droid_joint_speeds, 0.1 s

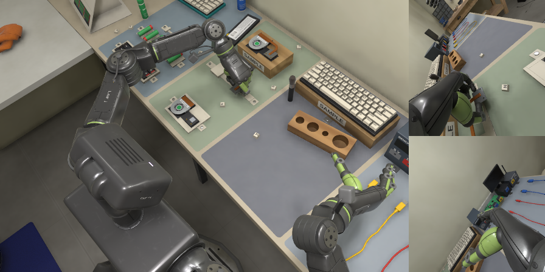R joints 47 60 -3 139 -129 93 -45, 457 -277 285, 76 60 -24, 56 -80 -24, 96, tips 15 -12 123, 21 106 124, 4 106 125, -13 107 122, -28 104 102. L joints 90 41 -88 64 124 -77 -78, 565 215 33, 8 0 -100, 9 100 0, 16, tips 18 -25 107, 17 -68 108, 6 -44 66, -10 -42 59, -22 -41 53. Torso joints 283. Base. Camera 2 -397 1067, 29 46 -84, 72 -68 -12

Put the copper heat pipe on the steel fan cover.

[0.00, 0.00, -0.01, 0.00, 0.00, 0.00, 0.00, 0.00, 0.000, 0.000, 0.000, 0.000, 0.000, 0.000, 0.000, 0.000, 0.000, 0.000, 0.000, 0.000, 0.000, 0.000, 0.000, -0.02, 0.97, 0.11, 1.57, -0.33, 0.57, 0.38, 0.98, 0.000, 0.000, 0.000, 0.000, 0.000, 0.000, 0.000, 0.000, 0.000, 0.000, 0.000, 0.000, 0.000, 0.000, 0.000, 0.000, 0.000, 0.000, 0.00]
